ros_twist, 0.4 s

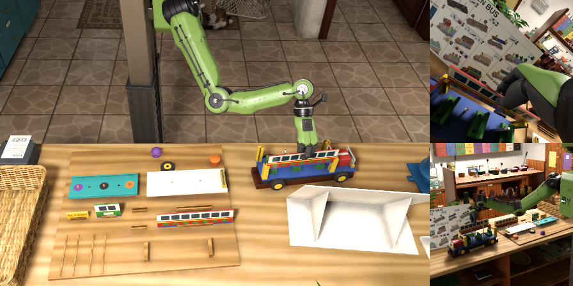R 515 -529 176, -2 -2 -100, 16 -99 2, 0, tips 15 39 124, 24 54 126, 6 55 125, -10 43 56. Base. Camera 189 -1470 1172, 2 70 -72, 100 2 4

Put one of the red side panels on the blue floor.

twist: {linear: {x: 0.001, y: 0.001, z: -0.100}, angular: {x: 0.00, y: 0.00, z: 0.00}}
gripper: {position: 0.000}
thumb: {thumb_x: 0.000, thumb_y: 0.000, thumb_z: 0.000}
index: {index_x: 0.000, index_y: 0.000, index_z: 0.000}
middle: {middle_x: 0.000, middle_y: 0.000, middle_z: 0.000}
ring: {ring_x: 0.000, ring_y: 0.000, ring_z: 0.000}
cmd_vel: {linear: {x: 0.000, y: 0.000}, angular: {z: 0.000}}
